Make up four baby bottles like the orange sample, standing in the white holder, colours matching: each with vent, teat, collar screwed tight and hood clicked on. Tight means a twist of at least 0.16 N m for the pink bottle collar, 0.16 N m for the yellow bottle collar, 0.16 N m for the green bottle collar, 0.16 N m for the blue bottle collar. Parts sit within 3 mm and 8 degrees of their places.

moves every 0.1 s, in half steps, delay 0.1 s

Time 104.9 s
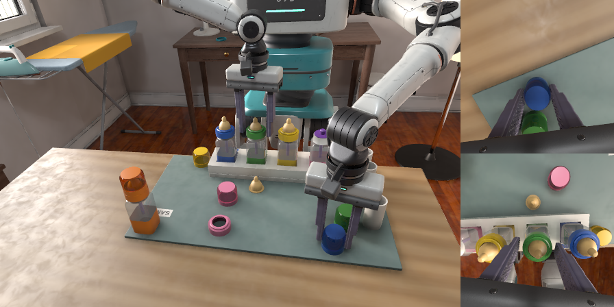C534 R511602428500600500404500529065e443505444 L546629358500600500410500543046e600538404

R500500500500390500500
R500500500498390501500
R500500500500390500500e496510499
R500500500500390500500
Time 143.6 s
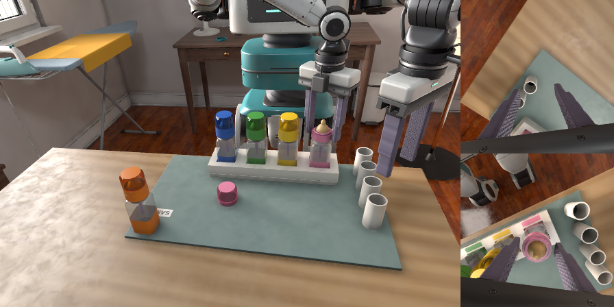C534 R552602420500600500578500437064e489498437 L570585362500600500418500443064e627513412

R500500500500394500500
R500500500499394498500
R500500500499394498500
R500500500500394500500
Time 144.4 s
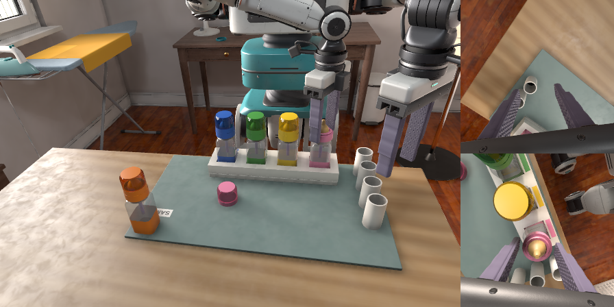C534 R552602420500600500560500580064e482509432 L570585362500600500418500443064e627513412

R500500500500394500500
R500500500500394500500e495512497
R500500500500394500500
R500500500500394500500
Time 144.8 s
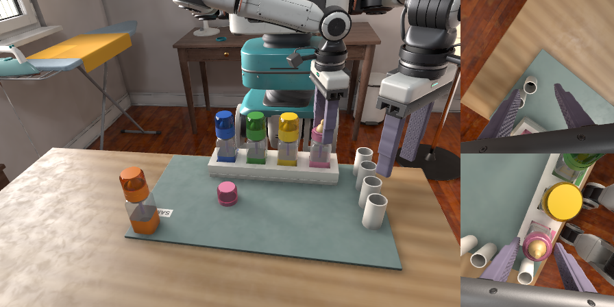C534 R552602419500600500484500599064e481513431 L570585362500600500418500443064e627513412

R500500500500392500500
R500500500500394500500
R500500500500394500500
R500500500500394500500
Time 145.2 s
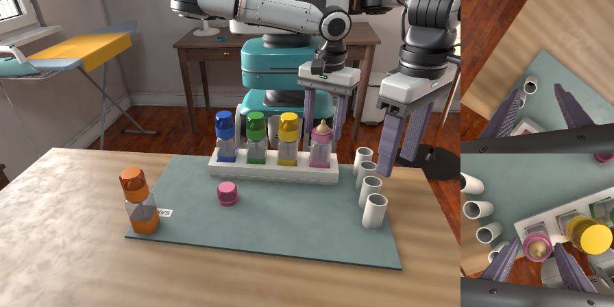C534 R552602419500600500418500557064e480517430 L570585362500600500418500443064e627513412

R500500500500394500500
R500500500500394500500e504504499
R500500500500394500500
R500500500498394501500
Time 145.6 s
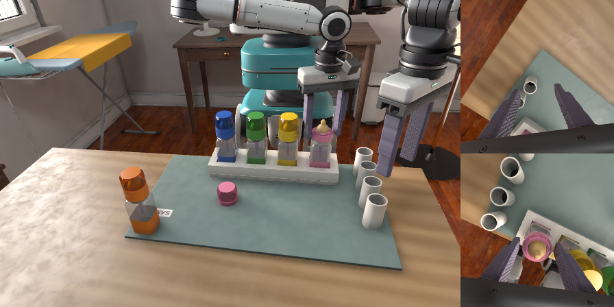C534 R552602419500600500402500480064e479519430 L570585362500600500418500443064e627513412

R501500502500392500500
R500500500500400500500
R499500498498438501500
hold
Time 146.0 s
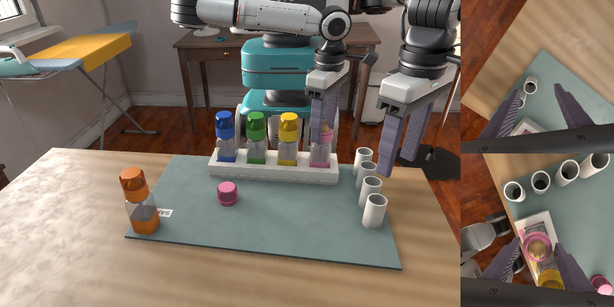C534 R552602419500600500442500419064e479522430 L570585362500600500418500443064e627513412

hold
R500502500500500500460
R500502500500500500460
R500500500500500500460
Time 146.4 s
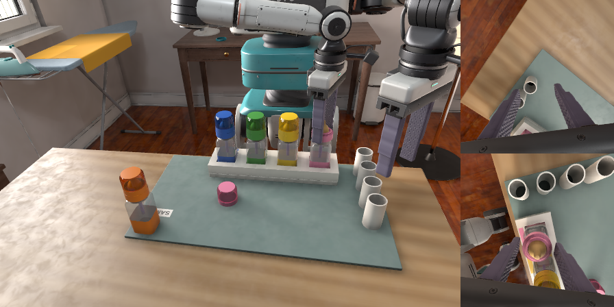C534 R552602419500600500445500416064e479522430 L570585362500600500418500443064e627513412

R500500500500500500460
R500500500500508500490
R500500500500546500490
R500500500500586500490
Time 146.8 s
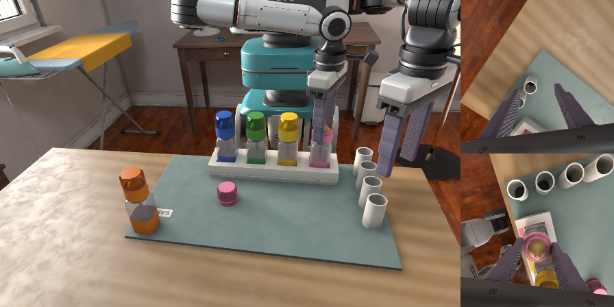C534 R552602419500600500440500420052e479522430 L570585362500600500418500443064e627513412

R500500500502602499500
R500500500502606499500
R500502500500606500500e507482502
R501502502500606500500
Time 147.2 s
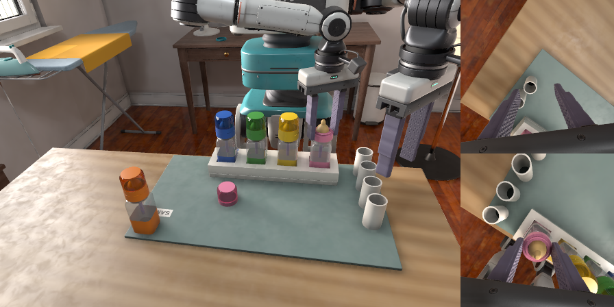C534 R552602419500600500401500485052e479521430 L570585362500600500418500443064e627513412

R500500500500608500500
R500500500500606500500
R500500500501606498500
R500500500499606498500
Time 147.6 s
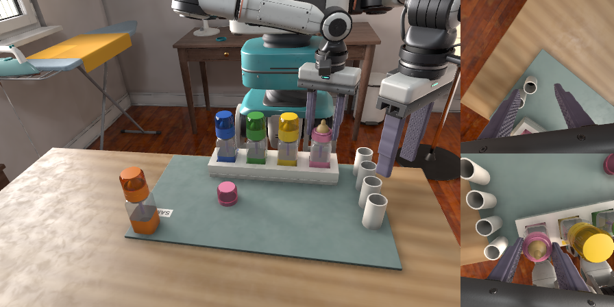C534 R552602420499600500420500560052e480517430 L570585362500600500418500443064e627513411

R500500500500606500500
R500502500500608500500
R500500500500608500500
R500500500500606500500e505480505
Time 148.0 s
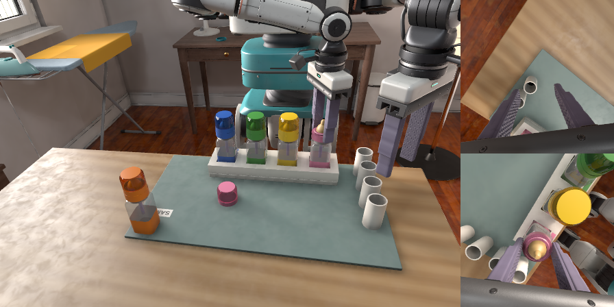C534 R552602420500600500489500599052e481515431 L570585363500600500418500443064e627513411

R500500500500606500500
R500500500500606500500
R500500500500606500500
R500500500498606501500
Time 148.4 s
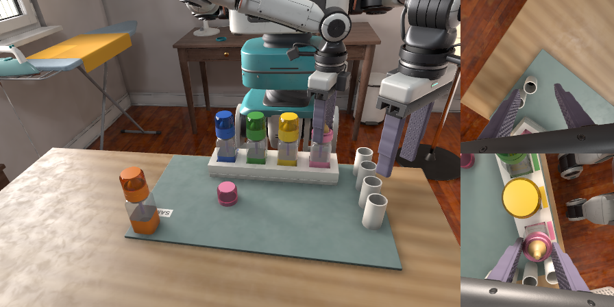C534 R552602420500600501564499577052e482511432 L570585363500600500418500443064e627513411

R500500500498606501500
R500500500500608500500e513472509
R499500498500608500500
R500500500500606500500
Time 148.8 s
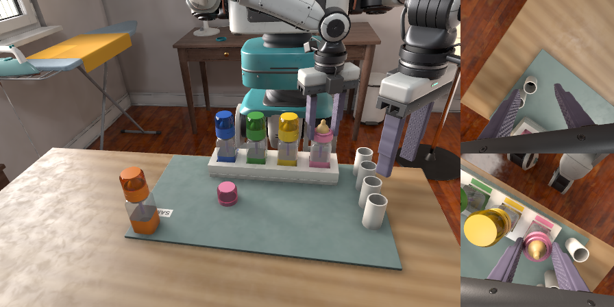C534 R552602420500600500600500507052e484506433 L570585362500600500418500443064e627513411

R500500500500606500500
R500500500500606500500
R500500500500606500500
R500500500501600502500
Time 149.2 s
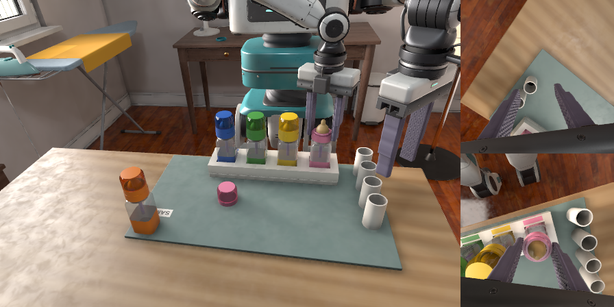C534 R552602420501600500574500433052e487501435 L570585362500600500418500443064e627513411

R500500500501562502500
R500500500500522500500
hold
hold
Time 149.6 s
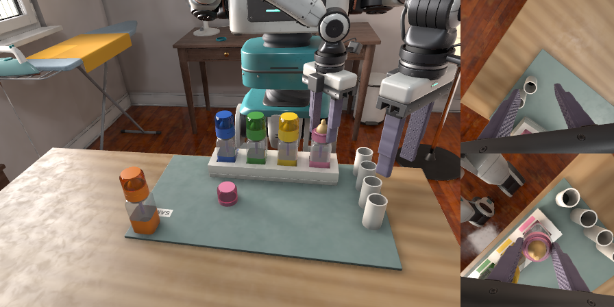C534 R552602420500600500544500410052e490497437 L570585362500600500418500443064e627513411

R500500500500500500513
hold
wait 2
R500500500500492500500
R500500500500458500500
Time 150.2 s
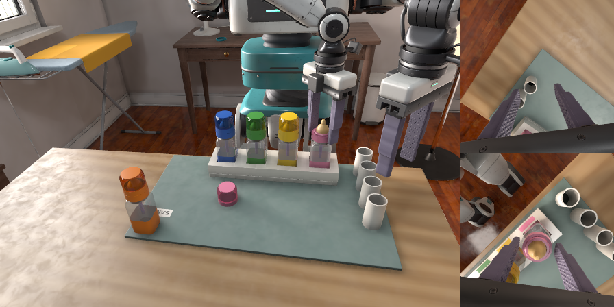C534 R552602420500600500544500410065e489497437 L570585362500600500418500443064e627513411

R500500500500422500500
R500500500500404500500
R500500500500400500500
R500500500500402500500
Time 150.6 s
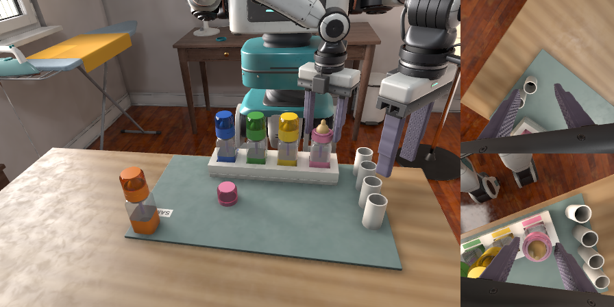C534 R552602420500600500582500442065e487501435 L570585362500600500418500443064e627513411

R500500500498402501500
R500500500498402501500
R500500500500402500500
R500500500500402500500
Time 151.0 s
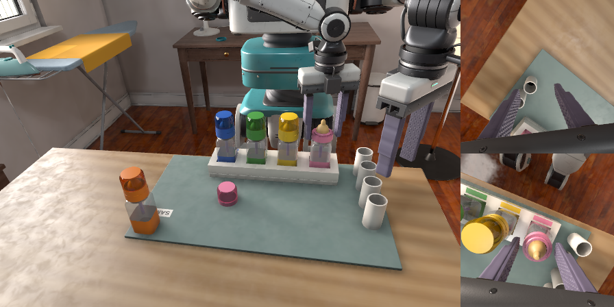C534 R552602420500600500599500513065e484506433 L570585362500600500418500443064e627513411

R500500500500400500500
R500500500500400500500
R499500498500402500500
R500500500500402500500e497514497
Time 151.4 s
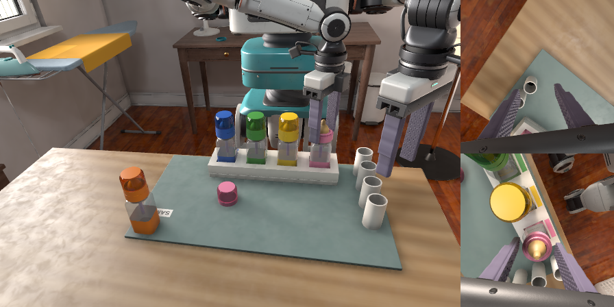C534 R552602419500600500564500577065e482511432 L570585362500600500418500443064e627513411

R500500500500408500500
R501500502500442500500
hold
hold
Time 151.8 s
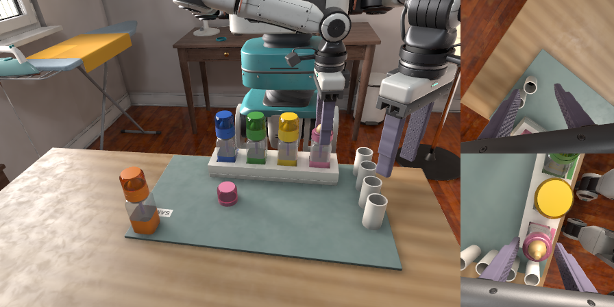C534 R552602420500600500507500600065e481514431 L570585362500600500418500443064e627513412

R500500500500500500460
R500500500500500500460
R500500500500502500460
hold
R500500500500500500460
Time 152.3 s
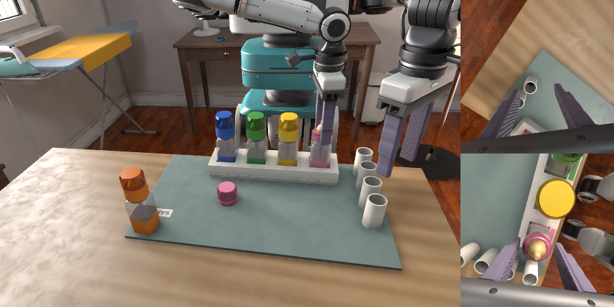C534 R552602420500600500506500600053e481514431 L570585362500600500418500443064e627513412

R500500500500500500490
R500500500500506500490
R500502500500540500490
R500502500500576500500
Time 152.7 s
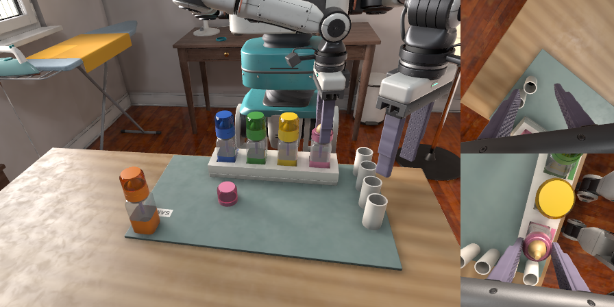C534 R552602420500600500508500600052e481514431 L570585362500600500418500443064e627513411

R500502500500592500500
R500502500500594500500e510480505
R500502500500594500500
R500502500500594500500
